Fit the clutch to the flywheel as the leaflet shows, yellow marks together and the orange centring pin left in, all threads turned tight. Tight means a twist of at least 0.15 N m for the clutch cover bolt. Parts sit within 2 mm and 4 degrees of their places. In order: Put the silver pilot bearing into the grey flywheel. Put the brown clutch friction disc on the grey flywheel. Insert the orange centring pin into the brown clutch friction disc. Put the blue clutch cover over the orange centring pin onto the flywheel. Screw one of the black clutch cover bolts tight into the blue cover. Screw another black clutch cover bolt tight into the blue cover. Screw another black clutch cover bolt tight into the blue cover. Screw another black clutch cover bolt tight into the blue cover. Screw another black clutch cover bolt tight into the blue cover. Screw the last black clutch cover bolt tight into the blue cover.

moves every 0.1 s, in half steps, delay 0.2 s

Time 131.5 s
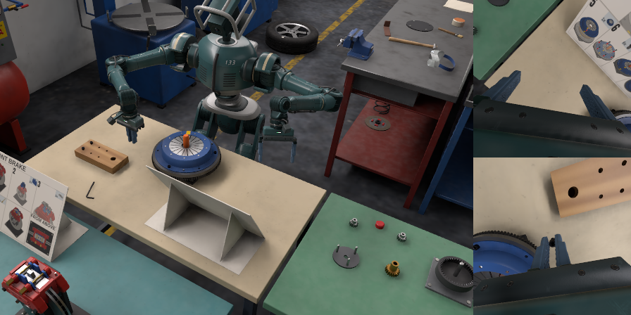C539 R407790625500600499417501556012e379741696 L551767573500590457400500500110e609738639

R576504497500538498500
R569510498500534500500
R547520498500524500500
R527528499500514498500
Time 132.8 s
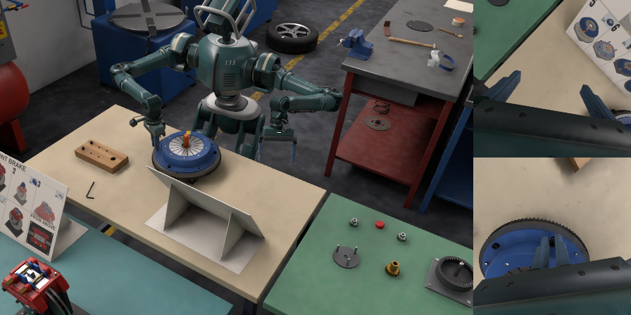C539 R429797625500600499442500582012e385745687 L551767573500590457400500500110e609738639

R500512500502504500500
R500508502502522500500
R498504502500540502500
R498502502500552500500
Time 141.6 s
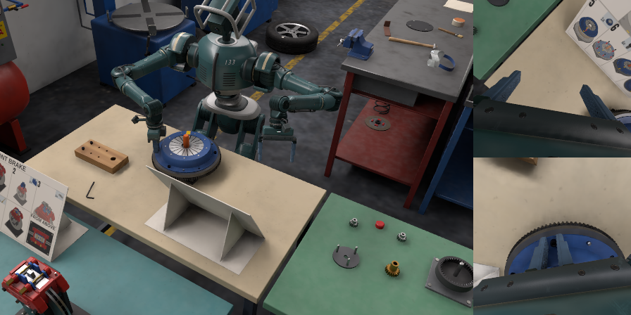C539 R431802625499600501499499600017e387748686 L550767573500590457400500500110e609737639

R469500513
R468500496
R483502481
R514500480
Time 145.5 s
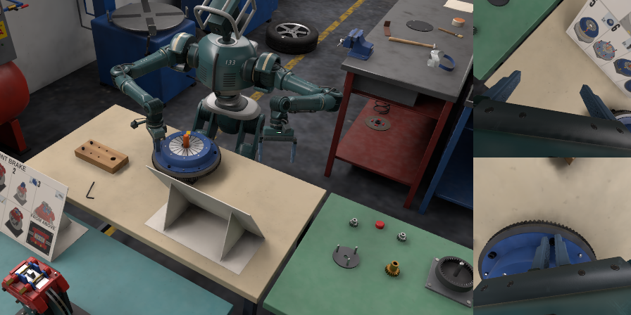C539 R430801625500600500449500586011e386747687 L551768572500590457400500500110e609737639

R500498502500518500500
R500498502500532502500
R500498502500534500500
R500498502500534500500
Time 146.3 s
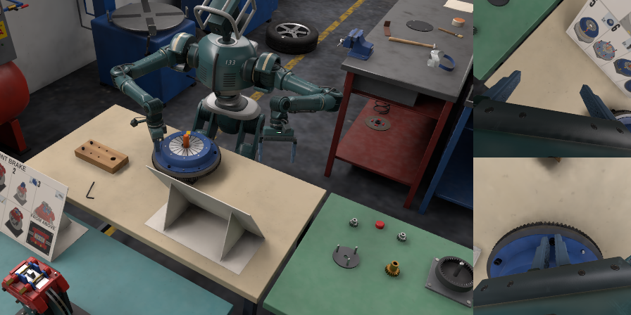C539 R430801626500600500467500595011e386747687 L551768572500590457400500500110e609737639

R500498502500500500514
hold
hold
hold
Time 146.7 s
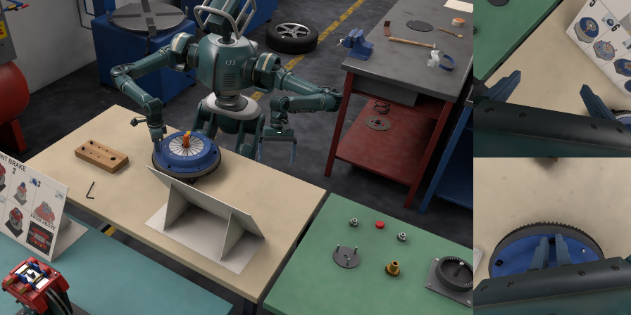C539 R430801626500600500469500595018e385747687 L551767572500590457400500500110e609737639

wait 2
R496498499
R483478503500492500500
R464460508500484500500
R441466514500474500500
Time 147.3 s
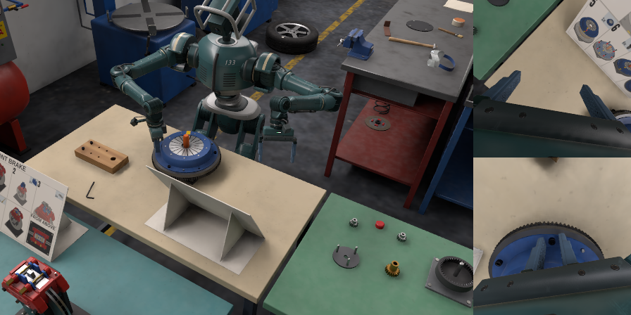C539 R430800626500600500469500595025e385747687 L551767573500590457400500500110e609737639

R424486519500466500500
R413498519500462500500
R411500519500460500500
R413500519500460500500
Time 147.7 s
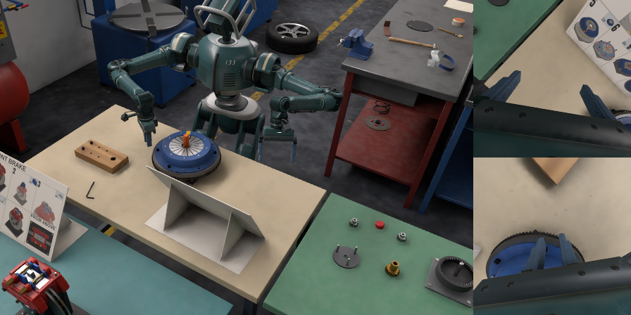C539 R419794628500600500453500588025e380744694 L551767573500590457400500500110e609737639

R415500520500460500500
R415500522500460502500
R415500520500462502500
R411500519500460500500
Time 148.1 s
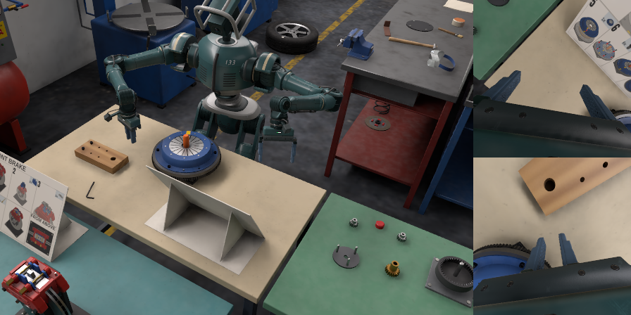C539 R400794633500600500429500571025e375744704 L551767573500590457400500500110e609737639

R413500519500460500500
R413500521500460502500
R413500521500460502500
R413500519500462500500
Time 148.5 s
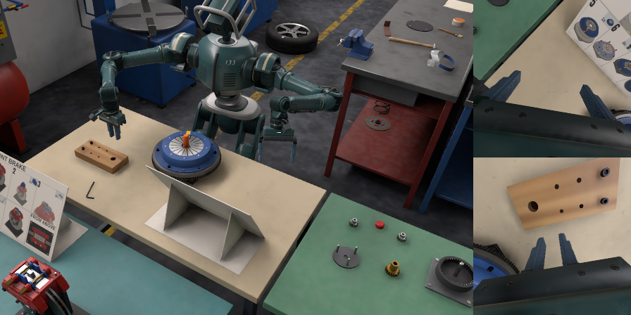C539 R382794637501600500412500548025e372743712 L551767573500590457400500500110e609737639

R415502520500462500500e495488517
R422520519500464502500e496496510
R430538516500468502500
R458548509500480500500
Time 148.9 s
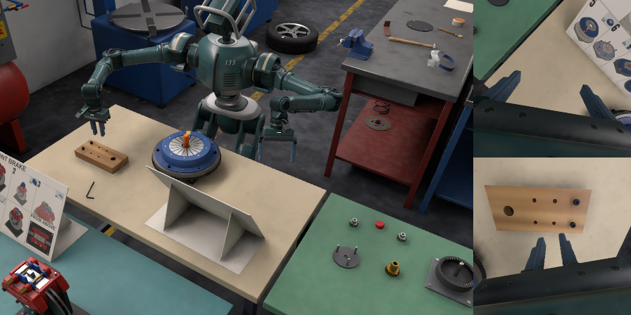C539 R364795641501600500402501522025e370742716 L551767573500590457400500500110e609737639

R481544503
R498526500500498502500
R500510500
hold
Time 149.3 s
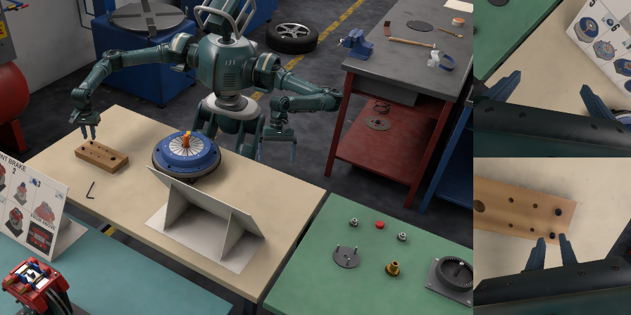C539 R354803643501600500400501506025e370744717 L550767573500590457400500500110e609738639

hold
R502512500
R502524500
R502528502500500498500
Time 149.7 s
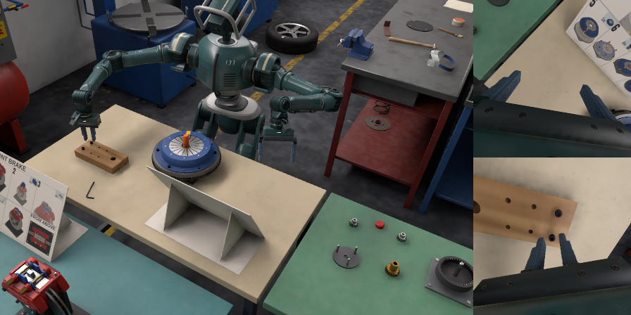C539 R354804643500600500400500506025e370745717 L551767573500590457400500500110e609738639

R502520500
R500510500
hold
hold
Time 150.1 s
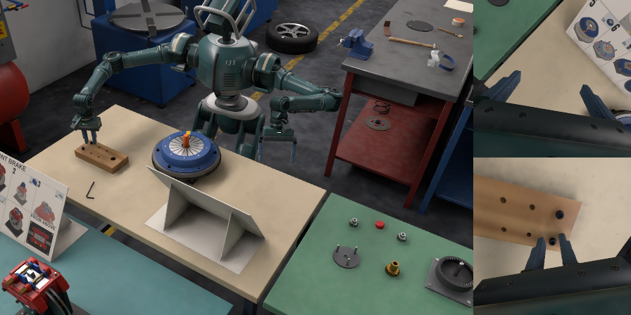C539 R354809643501600500400501506025e371747717 L550767573500590457400500500110e609738639

R500500500
R500500500500500500474
hold
hold
hold
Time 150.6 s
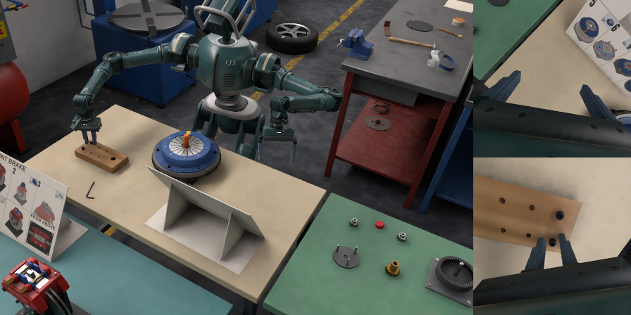C539 R354810643501600500400501506021e371747717 L551767573500590457400500500110e609738639

hold
hold
R502466500
R502430500
R500402498
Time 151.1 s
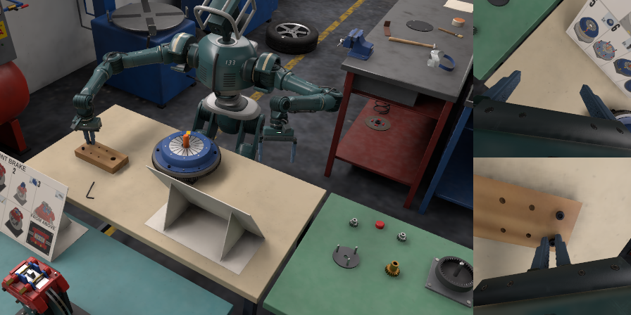C539 R354810643501600500400501506012e371747717 L551767573500590457400500500110e609738639

R505396497500498500500
R530410489500492500500
R563434478500482500500
R589464467502476500500
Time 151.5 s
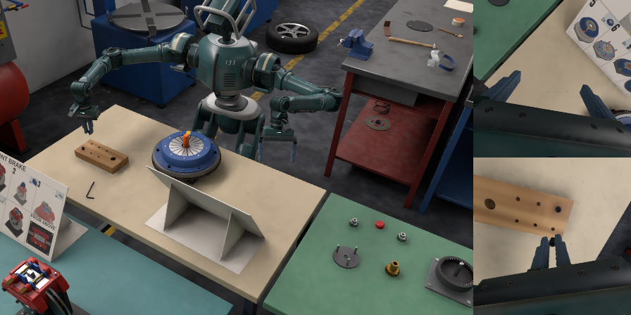C539 R354792643500600500400500506012e370741717 L551767573500590457400500500110e609738639

R602488463502472500500
R606500462500472500500
R606502462500470498500
R607500460500470498500e519496450
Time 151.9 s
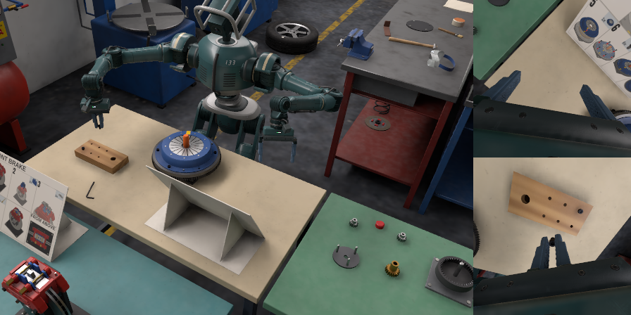C539 R371782637500600500401500490012e372738712 L551767573500590457400500500110e609738639

R608500460500470500500e523494447
R608500460498472500500e526496444
R606500462500472500500e535496441
R604500461500470498500
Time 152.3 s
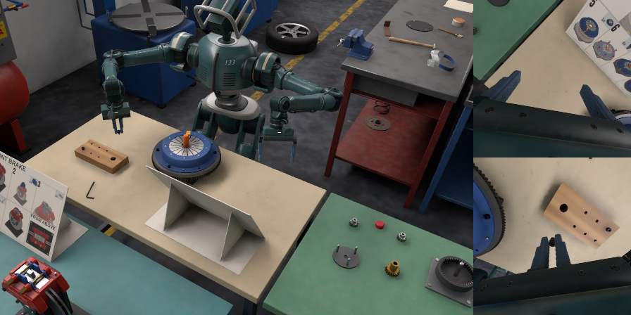C539 R394782629500600500405500469012e376738702 L550767572500590457400500500110e609737639

R604500461500470498500
R606500462498472500500
R606500462498472500500
R606500462500470500500
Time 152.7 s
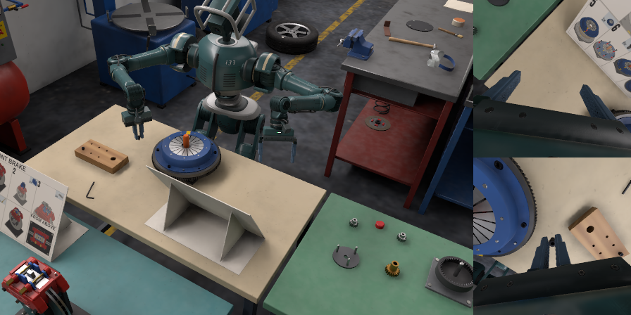C539 R416783621500600500414500449012e384737689 L551767572500590457400500500110e609738639

R604500461500470500500
R608500460500470500500
R607498460498472500500
R604498461498472500500
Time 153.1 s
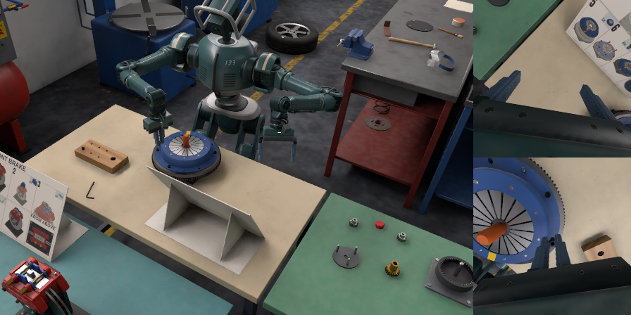C539 R438783613500600500427500432012e396737675 L551767573500590457400500500110e609738639

R604500461498470500500
R606502462500470500500
R604508463500472500500
R580534471498478500500
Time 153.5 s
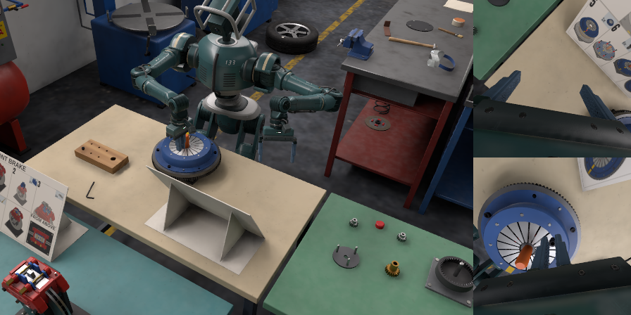C539 R461782605500600500443500418012e415736664 L551767573500590457400500500110e609738639

R554562479498486500500
R524566490
R509550497500498498500
R500528500
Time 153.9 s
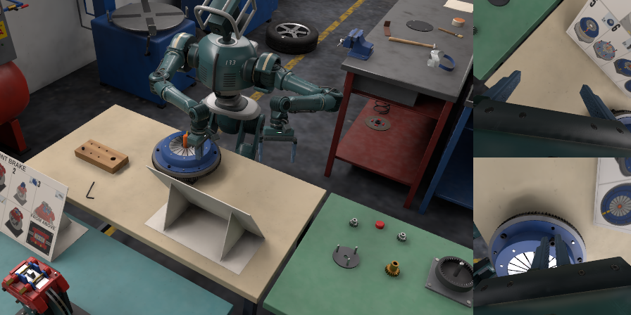C539 R478789599500600500457500410012e433738659 L551767573500590457400500500110e609738639

hold
hold
hold
R496502499498500502500
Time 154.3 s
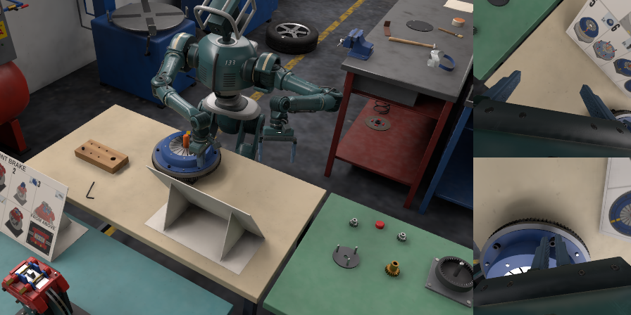C539 R479796598500600500458501409012e434742659 L550767573500590457400500500110e609738639

R490508500
R492512501
R496514501
R500514500
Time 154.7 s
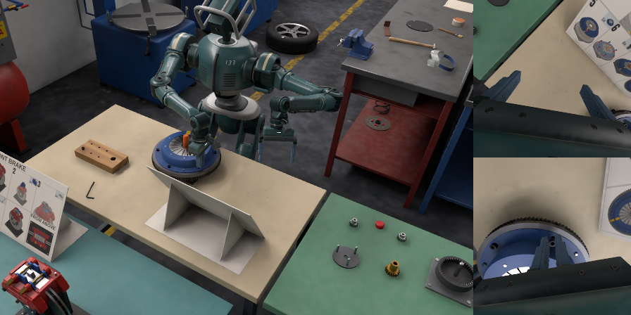C539 R478797598500600499458499409012e433742659 L551767573500590457400500500110e609738639

R500512500500504500500
R498508498500520500500
R498504498500540500500
R498502498500552500500
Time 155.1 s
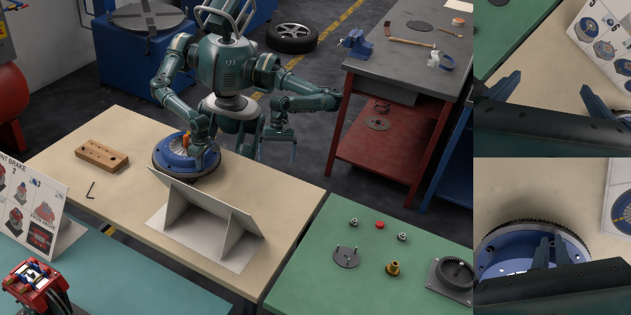C539 R478800598500600499456499410012e433744659 L551767573500590457400500500110e609738639

R498502498500556500500
R498502498500558500500
R498502498500556500500
R498502498500536500500
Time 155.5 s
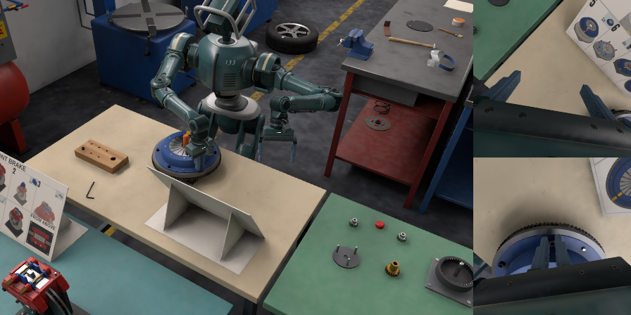C539 R478800598499600500426499433012e433744659 L551767573500590457400500500110e609738639

hold
hold
R511500498500500500510
R518500499500500500503
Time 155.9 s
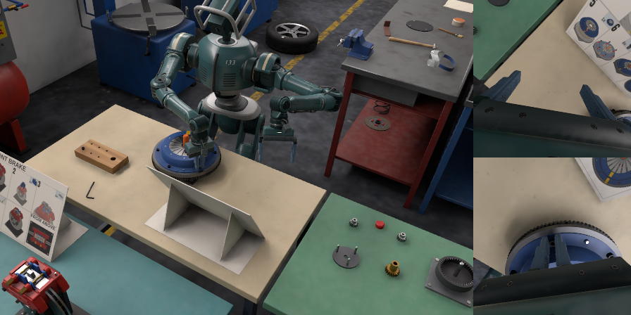C539 R478800598499600500413499450012e433744659 L551767573500590457400500500110e609738639

R509500516
R489498529
R481498525
R476498500
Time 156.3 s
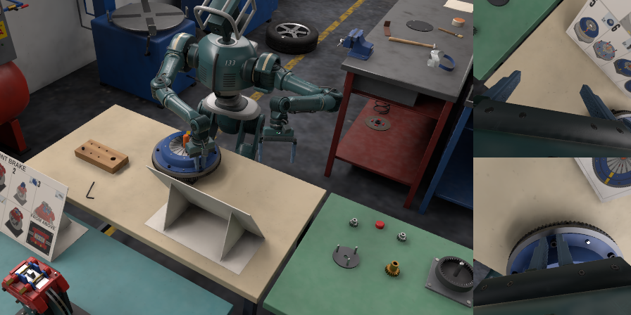C539 R478800599499600499413498451017e433744659 L550768572500591458400500500110e609738639

R488500478
R504500466
R519500475
R522500500
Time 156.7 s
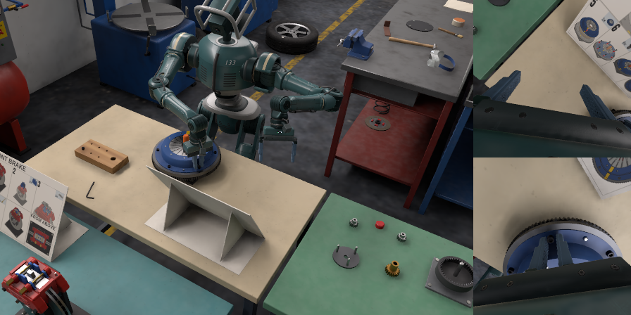C539 R477800599500600500414500449017e431744660 L551767573500590457400500500110e609738639

R508500526
R491500539
R479500525
R476500500
